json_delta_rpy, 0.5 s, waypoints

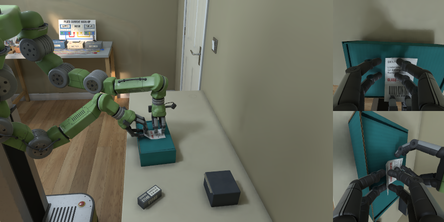R 567 -6 910, 71 8 -70, 70 7 71, 3, tips 19 -13 145, 18 6 144, -18 6 144, -18 -10 146. L 641 31 895, 1 -1 -100, 10 -99 1, 32, tips 18 25 147, 18 -23 147, -18 -22 146, -18 22 147. Base. Camera 558 -1001 1604, 10 86 -50, 99 -11 2

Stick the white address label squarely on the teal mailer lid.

{"right": {"position": {"x": -0.4, "y": -0.4, "z": 0.3}, "rotation": {"roll": 0.0, "pitch": 0.1, "yaw": -0.1}, "grip": 0.17, "thumb": {"thumb_x": 0.0, "thumb_y": -6.0, "thumb_z": 1.0}, "index": {"index_x": 0.0, "index_y": 13.0, "index_z": 2.0}, "middle": {"middle_x": 0.0, "middle_y": 13.0, "middle_z": 2.0}, "ring": {"ring_x": 0.0, "ring_y": -12.5, "ring_z": 0.5}}, "left": {"position": {"x": -1.6, "y": 1.7, "z": -7.4}, "rotation": {"roll": 0.7, "pitch": 0.3, "yaw": 0.1}, "grip": 0.24, "thumb": {"thumb_x": 0.0, "thumb_y": -2.0, "thumb_z": -1.0}, "index": {"index_x": 0.0, "index_y": -0.5, "index_z": 0.8}, "middle": {"middle_x": 0.0, "middle_y": -0.1, "middle_z": 0.1}, "ring": {"ring_x": 0.0, "ring_y": 5.0, "ring_z": 1.1}}, "base": {"forward": 0.2, "left": 0.2, "turn_left": 0.0}}
